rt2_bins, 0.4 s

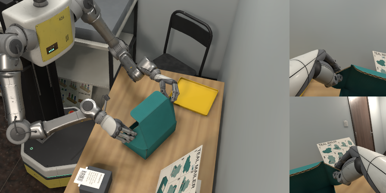R 678 -127 926, 68 47 -56, 71 -62 34, 0, tips 17 43 133, 25 57 136, 7 57 135, -12 57 131. L 706 156 928, 58 -60 -56, -82 -46 -35, 0, tips 18 -45 133, 25 -59 135, 7 -59 135, -10 -58 131. Base. Camera 1197 -904 2137, -36 60 -72, 83 56 5

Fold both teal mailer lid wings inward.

0 132 140 132 148 140 80 255 131 129 128 127 125 126 128 128 128 128 134 131 129 115 132 111 143 176 255 128 128 128 128 130 127 128 128 128 128 125 130 128 128 128
